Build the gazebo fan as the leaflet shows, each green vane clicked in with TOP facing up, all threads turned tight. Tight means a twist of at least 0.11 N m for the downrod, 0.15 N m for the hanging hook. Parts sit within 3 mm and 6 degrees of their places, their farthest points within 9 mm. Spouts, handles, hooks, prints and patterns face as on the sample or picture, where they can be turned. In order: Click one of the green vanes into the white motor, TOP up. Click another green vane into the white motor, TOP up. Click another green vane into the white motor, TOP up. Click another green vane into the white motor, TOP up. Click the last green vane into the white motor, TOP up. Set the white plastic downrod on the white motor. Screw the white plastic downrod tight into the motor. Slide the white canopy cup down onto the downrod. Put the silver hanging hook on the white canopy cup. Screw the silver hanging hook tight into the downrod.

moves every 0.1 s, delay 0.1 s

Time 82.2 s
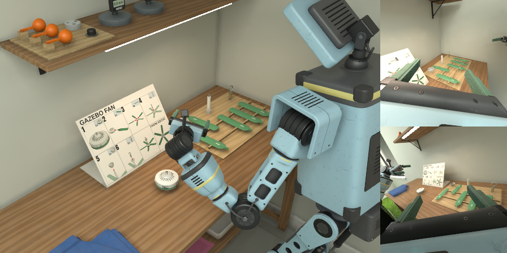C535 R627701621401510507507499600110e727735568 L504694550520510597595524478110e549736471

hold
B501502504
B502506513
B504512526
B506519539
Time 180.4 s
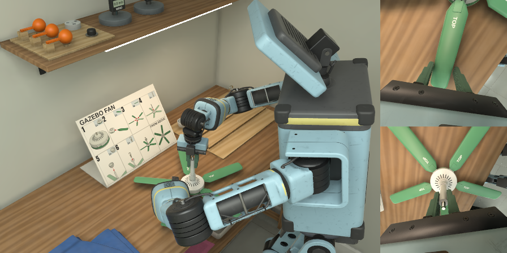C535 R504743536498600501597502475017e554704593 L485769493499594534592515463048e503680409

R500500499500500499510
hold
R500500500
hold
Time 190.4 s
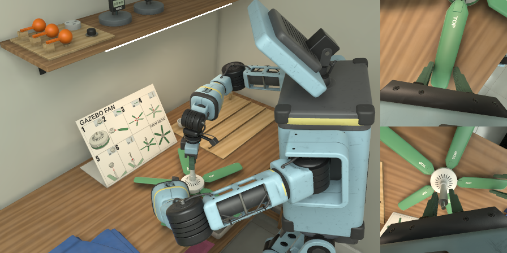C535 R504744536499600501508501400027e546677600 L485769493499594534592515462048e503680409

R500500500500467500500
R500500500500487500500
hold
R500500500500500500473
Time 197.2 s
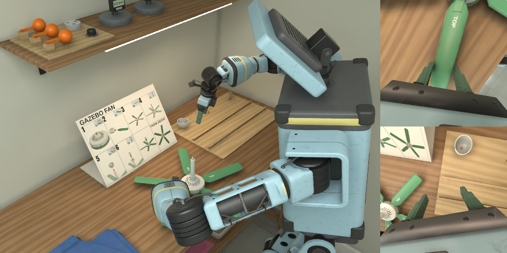C535 R511740619479598506530500595079e596678637 L485769493499594534592515462048e503680409

R470520544502497505500
R468521542502499505500
R469521539502499505500
R471518535502500504500
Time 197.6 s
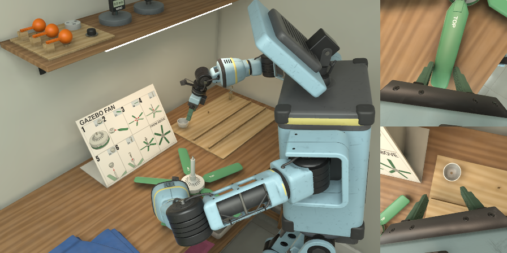C535 R498749638472596508527500596079e589682634 L485769493499594534592515462048e503680409

R477513526501500503500
R484509517501500503500
R492505508
hold
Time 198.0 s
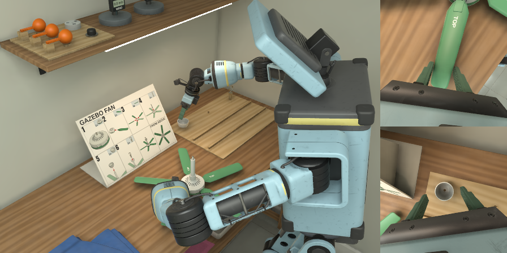C535 R491753647469595509527500596079e583685630 L485769493499594534592515462048e503680409

hold
hold
hold
R500507499500500500497
R499515499500500500493
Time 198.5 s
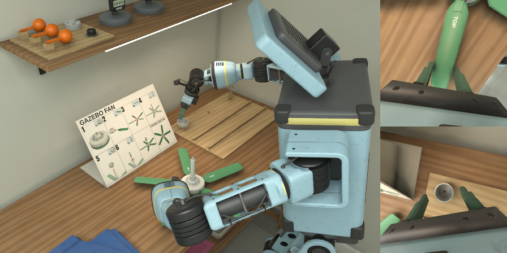C535 R491753646469595509527500596078e583685630 L485769493499594534592515462048e503680409

R499524499
R499527499
R500524499
R500516500
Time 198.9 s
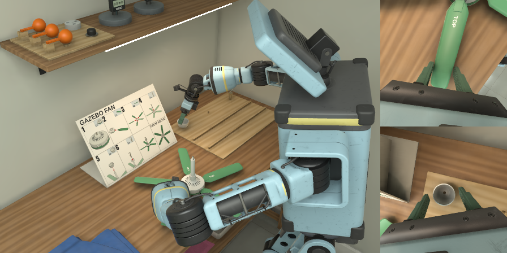C535 R491763646469595509527500596072e580690627 L485769493499594534592514462048e503680409

R500508500
hold
hold
R500500500500500500460
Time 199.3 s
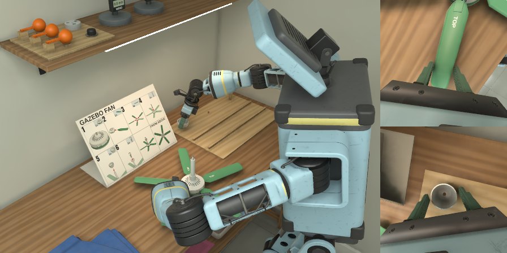C535 R491766646469595509527500596072e580691626 L485769493499594534592515462048e503680409

R500500501500500500460
R500501500500500500460
R500501500500500500490
R500501500500500500490
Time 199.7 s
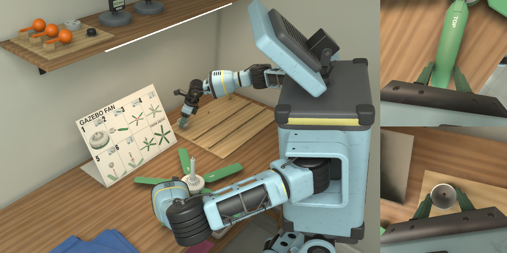C535 R491766646469595509527500596056e580691626 L485769493499594534592515463048e503680409

R500501500500500500490
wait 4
R500492500
R500481500e504488507
R501466499
R504458494
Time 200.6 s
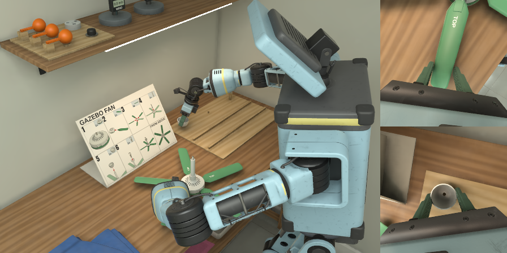C535 R491761646469595509527500596056e582687629 L485769493499594534592515462048e503680409

R512457484499498500500
R520463473499496499500
R527472466500494499500
R530477461500494500500
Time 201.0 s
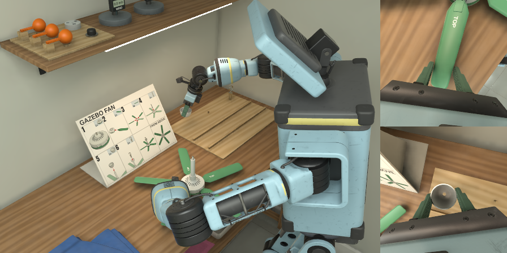C535 R497744637468595508523500597056e592680635 L485769493499594534592515463048e503680409

R531480458499494500500
R530481457499493499500
R526483455499493499500
R522484452499494499500
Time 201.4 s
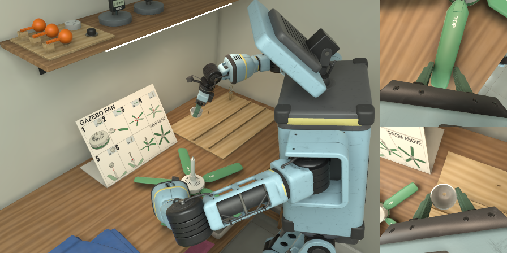C535 R511735620468595505514500599056e602676638 L485769493499594535592515462048e503680409

R518485449500494500500
R513487447500494500500e491497499
R508489446499494499500
R503491445499494499500
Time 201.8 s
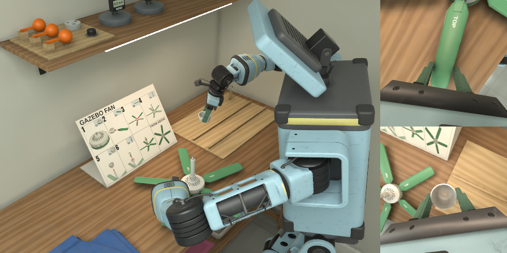C535 R518729598467594502505500600056e599675638 L485769493499594534592515462048e503680409

R499493445500494500500
R496495445500495500500
R494495445500495500500
R493496444500495500500e455505478
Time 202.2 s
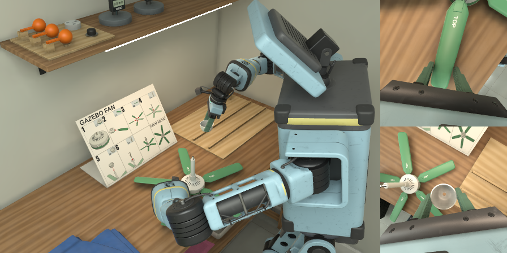C535 R517726575468595499497500600056e583679632 L485769493499594534592515462048e503680409

R492496444500495500500
R492495446500495500500
R493497449499496500500
R494496453499496500500
